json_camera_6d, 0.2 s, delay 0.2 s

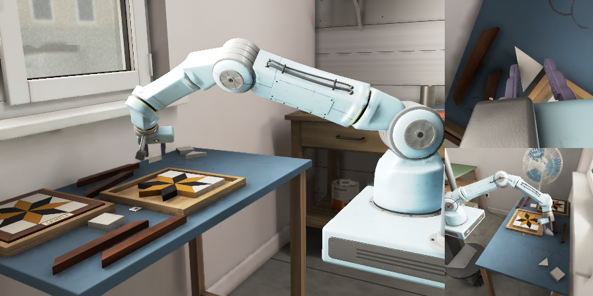R -223 13 1358, -6 69 72, 99 -7 15, 38. Camera 1146, -4 -98 -22
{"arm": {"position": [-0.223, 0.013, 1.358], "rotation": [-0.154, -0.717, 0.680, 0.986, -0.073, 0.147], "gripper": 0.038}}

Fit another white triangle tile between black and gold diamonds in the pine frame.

{"arm": {"position": [-0.219, 0.027, 1.295], "rotation": [0.102, -0.727, 0.679, 0.987, -0.010, -0.159], "gripper": 0.034}}
